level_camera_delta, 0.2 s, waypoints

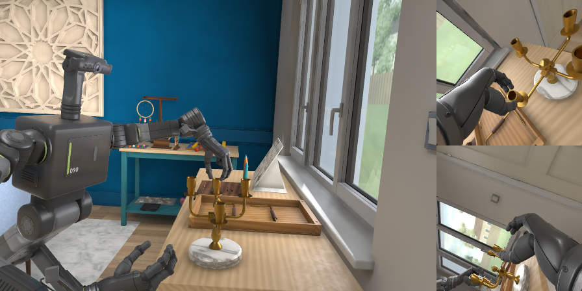R -119 331 662, 44 -42 80, 86 -5 -50, 50, tips 15 14 125, 24 79 125, 6 79 125, -10 40 66, -21 39 59. L 7 268 1104, 2 100 0, -92 1 38, 28, tips 14 -25 125, 23 -68 125, 6 -69 126, -10 -43 56, -22 -42 51. Base. Camera 499, 1 14 99, 100 -5 0

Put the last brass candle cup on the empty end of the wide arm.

R500499501500499499501t500500500i500501501m501501500r500500500l500500500 L502483509500500500512t500506500i500493501m500495500r500501502l500502504 B500500500
